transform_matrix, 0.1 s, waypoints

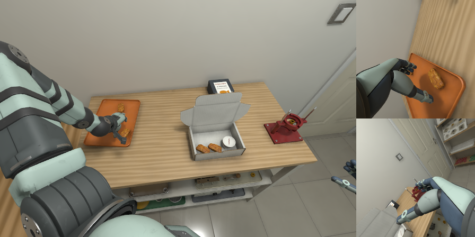R 477 -231 285, 46 88 -9, 87 -47 -16, 81, tips 13 -10 103, 18 89 104, 3 90 105, -11 90 102. L 350 506 71, -1 27 -96, -96 -26 -6, 77, tips 12 6 105, 18 -84 105, 3 -84 105, -11 -85 102. Base. Head 32 52. Camera 116 41 703, 52 33 -78, 54 -84 0
right matrix: 0.187 0.867 0.462 0.477 0.004 -0.471 0.882 -0.231 0.982 -0.163 -0.092 0.285; gripper: 0.081; thumb: 0.013 -0.010 0.103; index: 0.018 0.089 0.104; middle: 0.003 0.090 0.105; ring: -0.011 0.090 0.102
left matrix: 0.268 -0.963 -0.009 0.350 -0.926 -0.260 0.273 0.506 -0.265 -0.065 -0.962 0.071; gripper: 0.077; thumb: 0.012 0.006 0.105; index: 0.018 -0.084 0.105; middle: 0.003 -0.084 0.105; ring: -0.011 -0.085 0.102
base: 0.000 0.000 0.000
head: 0.567 0.900

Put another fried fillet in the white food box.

right matrix: 0.189 0.867 0.461 0.477 0.005 -0.470 0.882 -0.232 0.982 -0.164 -0.093 0.285
left matrix: 0.272 -0.962 -0.009 0.349 -0.922 -0.264 0.282 0.503 -0.274 -0.068 -0.959 0.059; gripper: 0.081; thumb: 0.012 0.009 0.104; index: 0.018 -0.087 0.105; middle: 0.003 -0.088 0.105; ring: -0.011 -0.088 0.102
base: 0.000 0.000 -0.001
head: 0.554 0.896
